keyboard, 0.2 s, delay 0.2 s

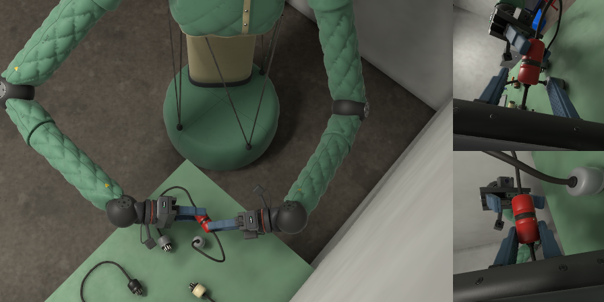R -39 1406 367, 98 22 1, -21 97 -14, 31. L 3 1403 333, -97 21 -8, 20 97 15, 60. Camera 1502, 2 93 37, 100 -2 0

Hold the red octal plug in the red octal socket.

R> a6 s2 k3 j3 x31 L> d28 r21 w6
